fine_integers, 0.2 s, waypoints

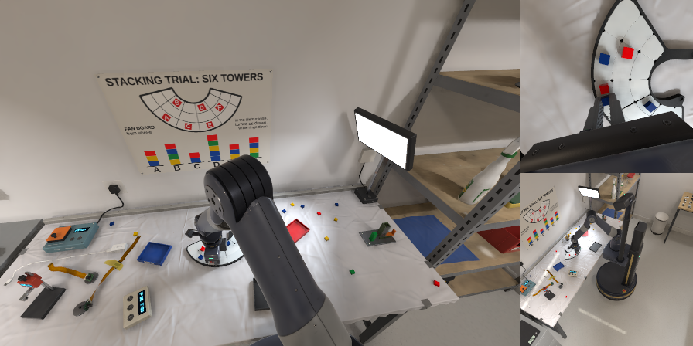R 449 248 25, 0 0 -100, 100 -8 0, 14. Base. Head -8 38. Camera 27 143 758, 78 -11 -62, -14 -99 0
44888,24802,2481,-23061,-21328,-90,1372,0,0,0,-1383,6621

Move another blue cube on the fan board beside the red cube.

44863,24796,2218,-23062,-21328,-87,0,2,-3,-1,-1383,6623
